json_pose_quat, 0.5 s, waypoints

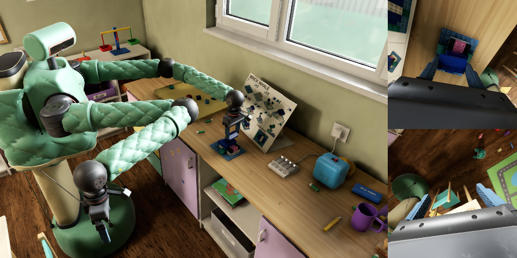R 259 -764 958, 0 0 -100, 0 -100 0, 110. L 870 -266 829, -1 1 -100, -90 -43 1, 62. Camera 420 -1374 1712, 18 79 -58, 97 -24 -3
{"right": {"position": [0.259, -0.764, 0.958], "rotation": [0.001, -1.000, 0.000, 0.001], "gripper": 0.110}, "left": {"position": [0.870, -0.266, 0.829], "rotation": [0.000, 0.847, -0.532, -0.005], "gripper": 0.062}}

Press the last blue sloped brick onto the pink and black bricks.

{"right": {"position": [0.259, -0.764, 0.959]}, "left": {"position": [0.871, -0.300, 0.817], "rotation": [-0.002, 0.823, -0.568, 0.001], "gripper": 0.053}}
